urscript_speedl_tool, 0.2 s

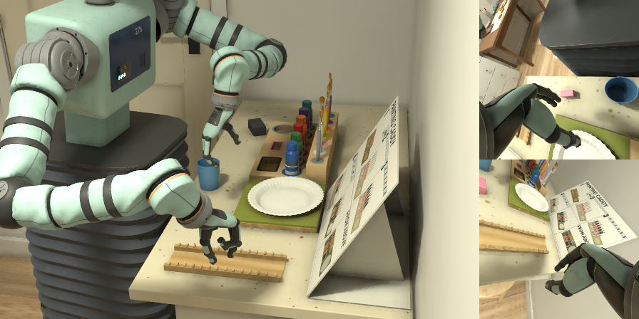R -55 659 960, 0 100 0, 87 0 50, 12, tips 13 22 104, 13 56 106, 5 36 62. L -56 634 1345, 32 92 22, 70 -38 61, 66, tips 13 1 105, 18 -79 105, 4 -78 105. Base. Camera 780, -2 44 90, 100 3 0

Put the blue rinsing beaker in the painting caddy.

speedl(in_tool([0.000, 0.000, 0.000, 0.00, 0.00, 0.00]), a=5) # right
rq_move(219) # right
set_thumb([0.000, 0.000, 0.000]) # right
set_index([0.000, 0.000, 0.000]) # right
set_middle([0.000, 0.000, 0.000]) # right
speedl(in_tool([0.219, 0.052, 0.021, 0.63, 0.07, -0.18]), a=5) # left
rq_move(37) # left
set_thumb([0.000, 0.000, 0.000]) # left
set_index([0.000, 0.000, 0.000]) # left
set_middle([0.000, 0.000, 0.000]) # left
set_base([0.000, 0.000, 0.00])
